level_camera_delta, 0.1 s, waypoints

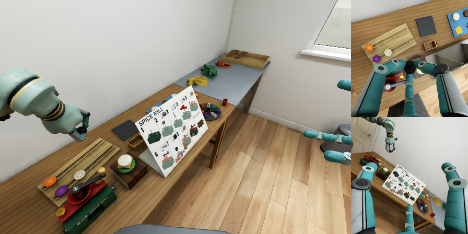R 314 207 226, -86 7 50, 50 -10 86, 142, tips 0 -82 147, 71 41 147, -71 41 147. L -327 362 369, -11 89 44, 48 -34 81, 20, tips 0 19 146, 15 -9 146, -16 -9 147. Base. Camera 670, 0 63 77, 100 0 0

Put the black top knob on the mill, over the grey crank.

R500500501500500500500m500500500 L500500500500500500485t500489495i488509493m513509494 B469504581
